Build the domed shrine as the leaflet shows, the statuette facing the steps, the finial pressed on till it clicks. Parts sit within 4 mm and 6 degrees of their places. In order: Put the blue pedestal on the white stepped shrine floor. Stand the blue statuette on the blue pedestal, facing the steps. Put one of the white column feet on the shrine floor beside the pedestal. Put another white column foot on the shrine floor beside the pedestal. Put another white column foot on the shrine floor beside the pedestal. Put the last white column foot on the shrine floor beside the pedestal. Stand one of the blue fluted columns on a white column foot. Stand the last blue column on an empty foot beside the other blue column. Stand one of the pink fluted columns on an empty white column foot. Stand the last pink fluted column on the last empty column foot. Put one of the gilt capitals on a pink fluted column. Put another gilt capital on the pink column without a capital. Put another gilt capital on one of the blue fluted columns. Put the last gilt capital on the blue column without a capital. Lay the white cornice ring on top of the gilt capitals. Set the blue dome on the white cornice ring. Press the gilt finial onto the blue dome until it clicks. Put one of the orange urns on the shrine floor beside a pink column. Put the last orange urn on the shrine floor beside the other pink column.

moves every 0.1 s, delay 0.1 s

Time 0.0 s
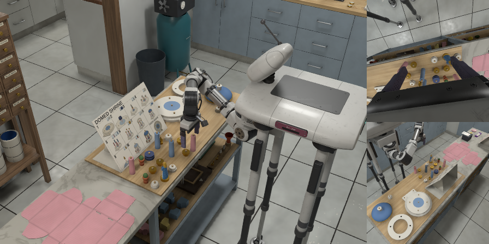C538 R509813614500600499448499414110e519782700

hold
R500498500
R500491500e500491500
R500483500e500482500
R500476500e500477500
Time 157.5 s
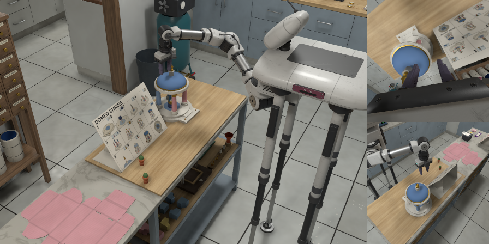C538 R474789722495600505428500430046e559755747

R484533447502500503500
R484533447502500502500
R483533447502500502500
R483532447502500503500
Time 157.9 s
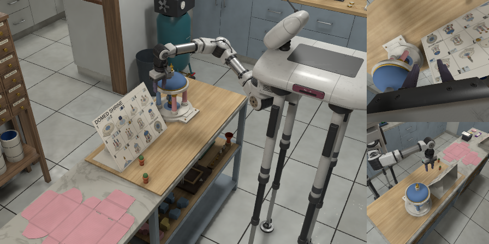C538 R467802699492599509428501430046e547760742

R483532448502500503500
R484532448502500502500
R484532447502500502500
R483532447502500503500
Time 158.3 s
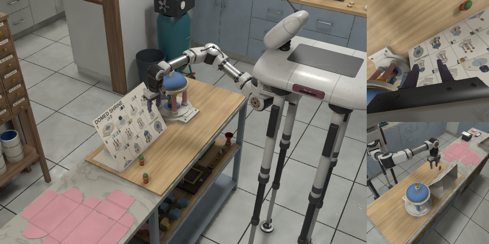C538 R460816677489599512428501431046e534764731

R483533447502499503500
R483532448502499503500
R483533448502500503500
R484533449
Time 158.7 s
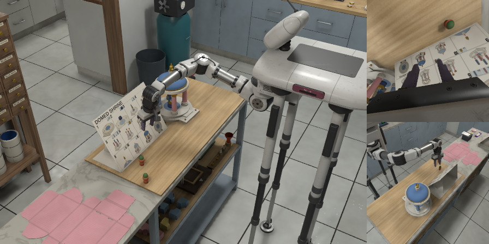C538 R454830654486598516429501430046e521770714

R485532454501500502500
R487530462502500503500
R492526475
R496521488
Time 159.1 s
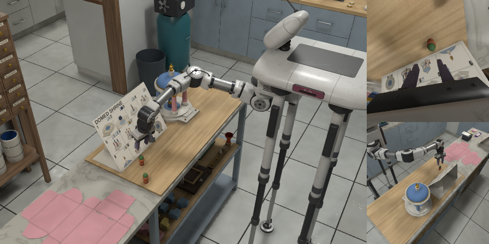C538 R448844635483597519428501430046e513778695

R498512497
hold
hold
hold
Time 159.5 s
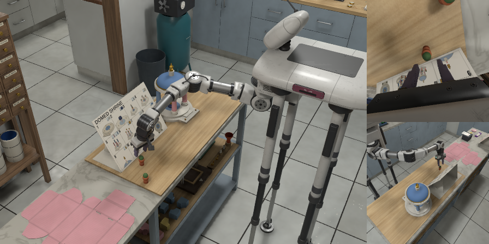C538 R447850632482597519428500430046e512782692

hold
R500513500
R501526500
R501534500
R500531501500500500460
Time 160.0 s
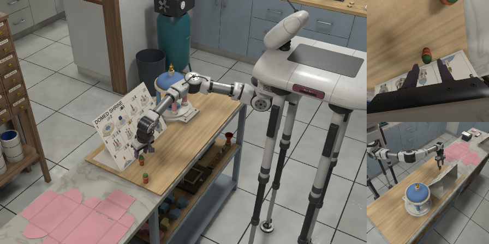C538 R447855632482597519428500430046e512784692

R500521500500500500460
R500510500500500500460
hold
R500501500500500500470
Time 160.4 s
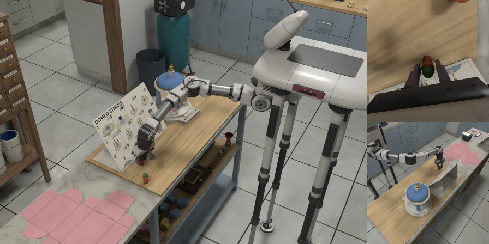C538 R447864632482597519428500430030e511789692

hold
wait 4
R503491504
R507483510
R516480527
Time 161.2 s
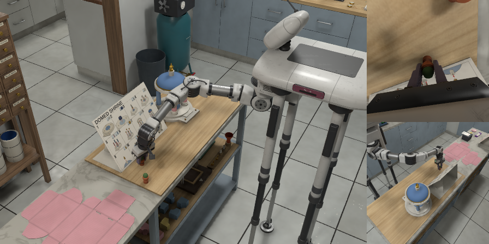C538 R447863632482597519428500430028e511788692

R526484542
R532487552
R534490553
R534491554
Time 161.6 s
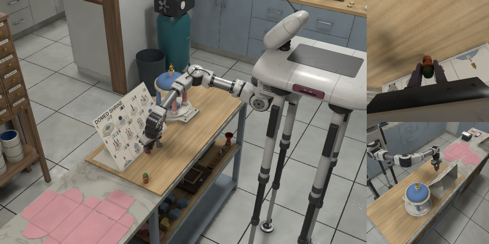C538 R457856647481597518428500430028e517780710

R534492554
R534492554
R534492553
R534492553
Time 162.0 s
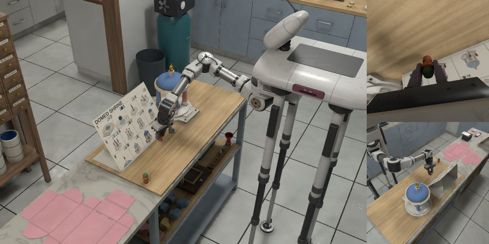C538 R470852670481597518428500430028e531774732

R533492554
R533492554
R534492553e555504538
R534493553e558514537
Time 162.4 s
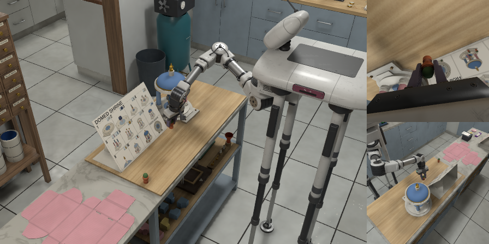C538 R484849693482597518428500430028e551769749

R532494552e559510530
R528497547
R524501538
R516507524
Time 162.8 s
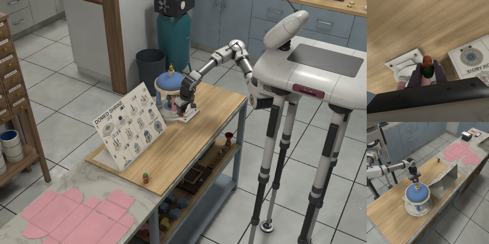C538 R497846714482597518428500430028e575772762

R507512511
R501509503
R500504501
hold
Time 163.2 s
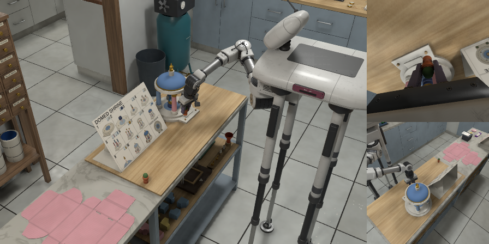C538 R502850721482597519428500430028e582774764

hold
hold
R500510501
R501519502
R501520502
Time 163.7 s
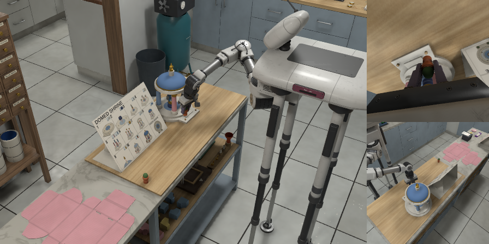C538 R502851721482597519428500430028e582774765

R500515501
R500512500
R500510500
R500507500
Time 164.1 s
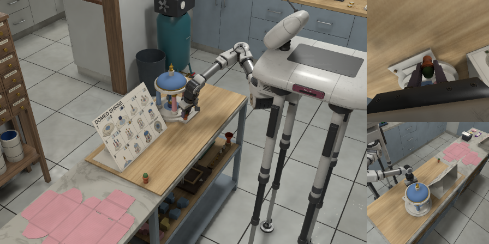C538 R502859722482597519428500430028e581778765

hold
hold
R500501500500500500518
hold
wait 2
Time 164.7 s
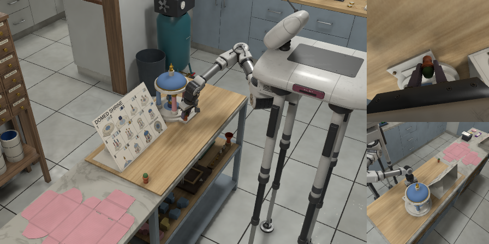C538 R502860722482596519428500430028e581779765

hold
hold
hold
hold
R500483499
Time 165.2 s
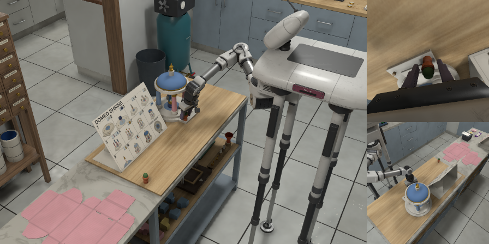C538 R502860722482597519428500430046e581779765

R499465496
R495453486
R489451474
R483460459
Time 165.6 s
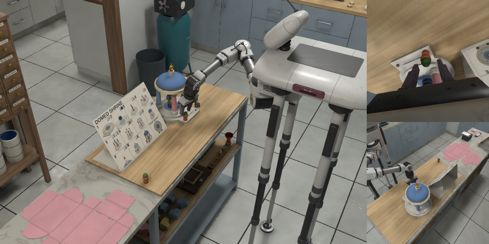C538 R501848719482596519428500430046e581772764

R479473448e451502485
R476487442e441511480
R475497440e440506473
R475502439e441501465
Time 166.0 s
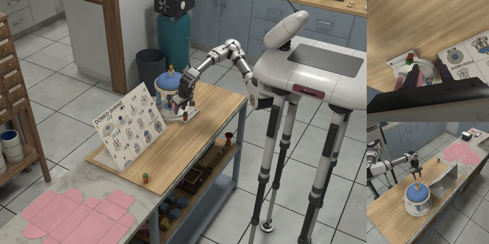C538 R493835699482597519428500430046e563770756

R476504438e445501461
R476506439
R475506439
R475506439
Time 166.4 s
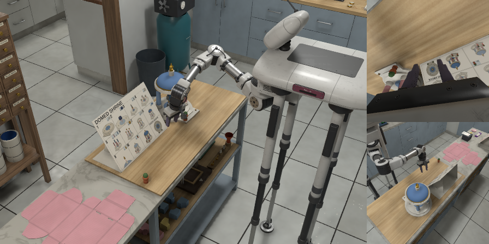C538 R483837673482597519428501431046e539770740

R475506439
R475506439
R475505439
R475506439
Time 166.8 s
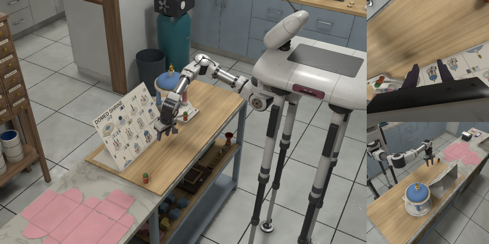C538 R473839647483597519428501431046e522773717

R475506439499499501500
R474507439
R474507440
R477509445
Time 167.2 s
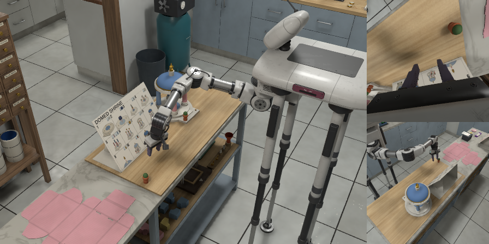C538 R463842621483597519428501430046e513777691

R480511453
R486514470
R492515486
R496510497
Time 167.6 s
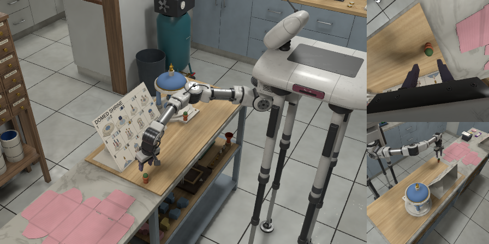C538 R455847601483597519428501430046e511784668

hold
R499501501
hold
hold
hold
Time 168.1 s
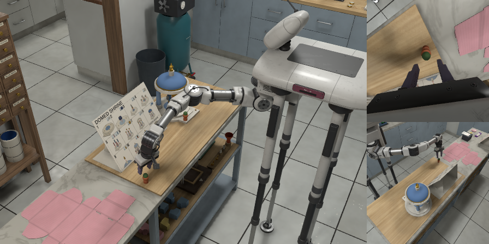C538 R454849600482597518429500430046e511785667

hold
R501514500
R501527501
R501535501
R500532501500500500460
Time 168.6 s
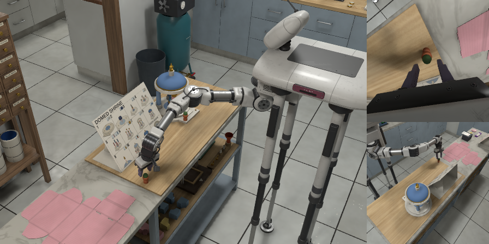C538 R455855600482597519429500430046e511788667

R501522500500500500460
R500510500500500500460
hold
R500500500500500500460
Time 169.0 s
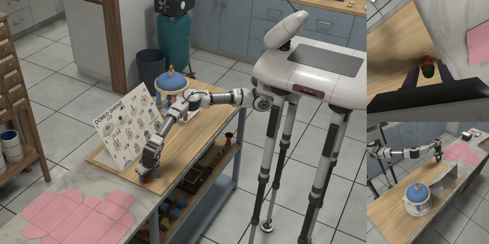C538 R455864601482597519429500430040e511793667

hold
hold
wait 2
R502491504
R505481511500499500500
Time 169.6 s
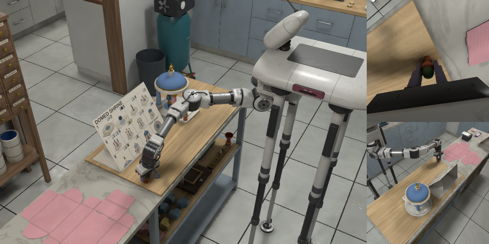C538 R455864601482597519429500430028e511793667

R512476528500497500500
R520478545500495500500
R524480555500494499500
R525481556500494499500
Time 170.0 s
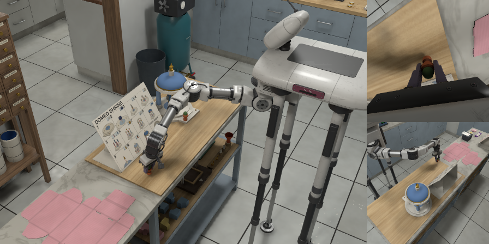C538 R459856611480596518432499427028e511785682

R525482556501494499500e516485562
R525483557501494499500
R525485557501495499500
R526485557500495499500
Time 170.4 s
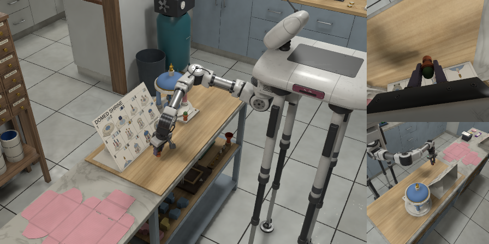C538 R469848635479596516438499421028e517778708

R526486557500494499500
R526488558500494499500
R525490558501494499500
R525492558501494499500
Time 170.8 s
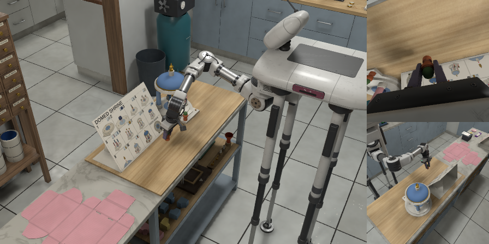C538 R480842659478597514445499416028e531772732

R526493557500494500500
R526494557500494500500
R526496558500495499500
R525499558500495499500
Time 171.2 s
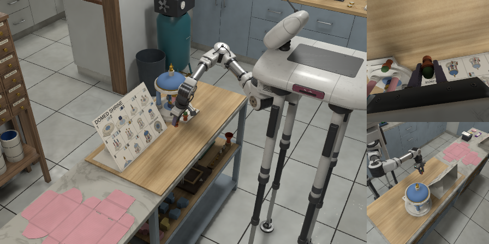C538 R490839683476596512453500412028e554770752

R525500557500494500500
R526501557500494500500
R525503557500494500500
R525504557501494500500
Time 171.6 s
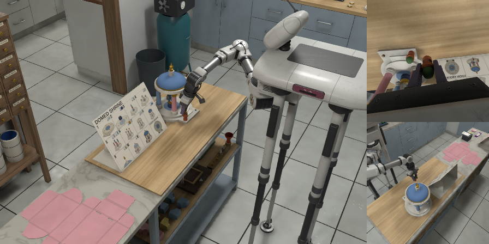C538 R501839708476597510461499408028e581773764

R525506557501495500500
R525509556500495499500
R522514550500495499500
R517517541500495500500
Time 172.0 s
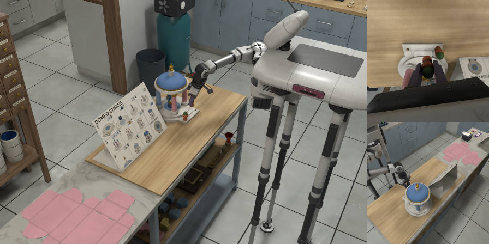C538 R512841732475597508468500405028e607779767

R511520525e521517499
R505519511501499500500e509515501
R501512503e500508501
Re500503501
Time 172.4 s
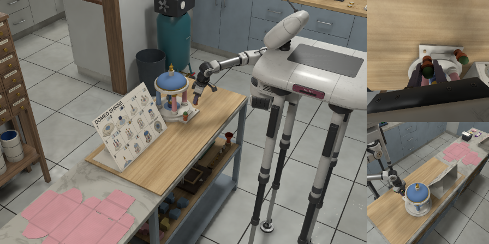C538 R517849744475597507473500404028e618786767

R500500500
hold
hold
hold
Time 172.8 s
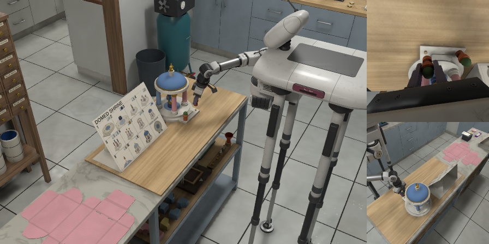C538 R517850744475597507473500404028e618787767

R500510501
R500520503
R500522503
R500517501
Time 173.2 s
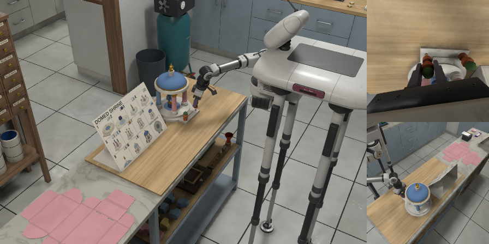C538 R517856745476597507473500404028e618789767

R500512499
R500509499
R500506500
hold
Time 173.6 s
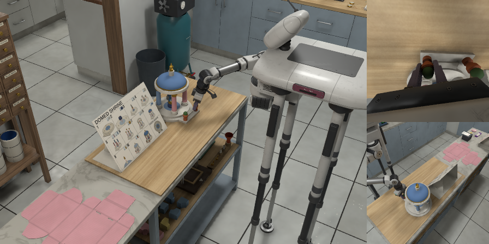C538 R517860745475597508473501404028e617792768

hold
R500502500499500500518
hold
R500502500500500500500
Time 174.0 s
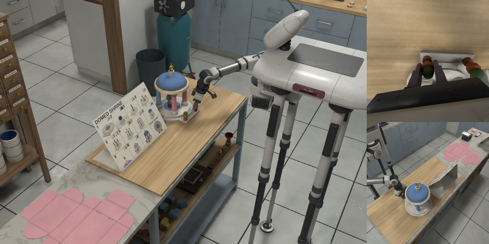C538 R517860745475597507473500404028e617792768

hold
hold
hold
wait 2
R501488500
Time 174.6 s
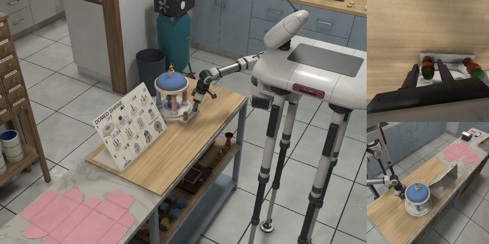C538 R517861745475597507473500404046e617792768

R502475500500500500540
R509466500500500500540
R517464500500500500540
R522467500500500500540
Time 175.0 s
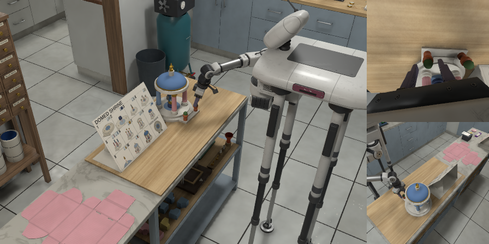C538 R519850745475597507473500404057e620787767

R524473499500500499540
R520481499500500499531
R514487500
R507493500
